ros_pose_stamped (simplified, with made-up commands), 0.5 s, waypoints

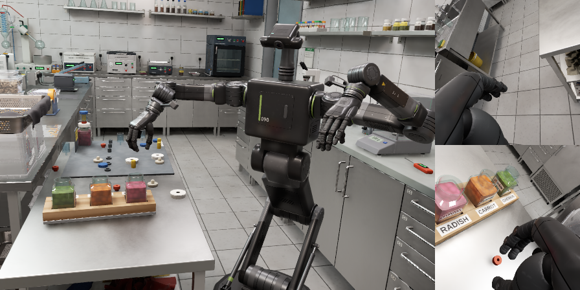R 477 -350 176, 1 0 -100, 96 -27 1, 32, tips 15 23 125, 23 70 126, 6 71 126, -10 41 66, -22 39 60. L 394 339 307, 0 0 -100, -97 24 0, 96, tips 15 12 123, 21 -106 124, 4 -106 125, -13 -107 122, -28 -104 102. Base. Camera 1510 660 585, -81 -52 -26, -55 83 5
right_pose: {position: {x: 0.4770, y: -0.3496, z: 0.1761}, orientation: {x: 0.798, y: 0.603, z: 0.003, w: 0.002}}
right_gripper: {position: 0.0320}
right_thumb: {thumb_x: 0.0150, thumb_y: 0.0233, thumb_z: 0.1245}
right_index: {index_x: 0.0234, index_y: 0.0700, index_z: 0.1255}
right_middle: {middle_x: 0.0059, middle_y: 0.0707, middle_z: 0.1255}
right_ring: {ring_x: -0.0101, ring_y: 0.0406, ring_z: 0.0662}
right_little: {little_x: -0.0215, little_y: 0.0392, little_z: 0.0598}
left_pose: {position: {x: 0.3939, y: 0.3391, z: 0.3069}, orientation: {x: -0.614, y: 0.789, z: -0.001, w: 0.003}}
left_gripper: {position: 0.0960}
left_thumb: {thumb_x: 0.0150, thumb_y: 0.0120, thumb_z: 0.1231}
left_index: {index_x: 0.0211, index_y: -0.1057, index_z: 0.1242}
left_middle: {middle_x: 0.0040, middle_y: -0.1062, middle_z: 0.1253}
left_ring: {ring_x: -0.0125, ring_y: -0.1069, ring_z: 0.1215}
left_little: {little_x: -0.0281, little_y: -0.1044, little_z: 0.1022}
base: {forward: 0.0000, left: 0.0000, turn_left: 0.000}

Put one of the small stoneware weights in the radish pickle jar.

right_pose: {position: {x: 0.4812, y: -0.3491, z: 0.1737}, orientation: {x: 0.797, y: 0.603, z: 0.002, w: 0.002}}
right_gripper: {position: 0.0322}
right_thumb: {thumb_x: 0.0150, thumb_y: 0.0236, thumb_z: 0.1244}
right_index: {index_x: 0.0235, index_y: 0.0697, index_z: 0.1255}
right_middle: {middle_x: 0.0059, middle_y: 0.0708, middle_z: 0.1256}
right_ring: {ring_x: -0.0103, ring_y: 0.0400, ring_z: 0.0659}
right_little: {little_x: -0.0208, little_y: 0.0391, little_z: 0.0597}
left_pose: {position: {x: 0.3987, y: 0.3390, z: 0.3049}, orientation: {x: -0.614, y: 0.789, z: -0.001, w: 0.001}}
base: {forward: -0.0482, left: 0.0243, turn_left: -0.056}
